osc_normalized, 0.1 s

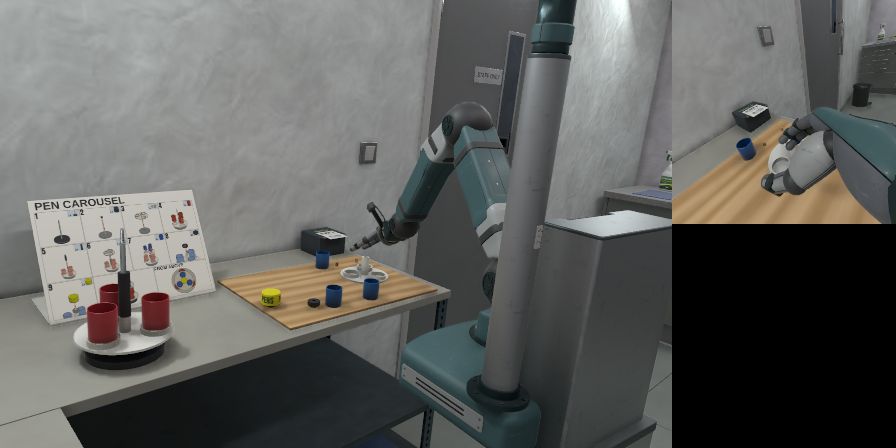R 708 -138 132, 70 38 -61, 47 -88 0, 52, tips 15 13 124, 21 80 126, 4 80 125. Camera -502 788 564, 80 -55 -24, -55 -83 7

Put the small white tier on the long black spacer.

[0.035, -0.130, -0.027, -0.001, 0.001, -0.036, -0.08, 0.000, 0.000, 0.000, 0.000, 0.000, 0.000, 0.000, 0.000, 0.000]
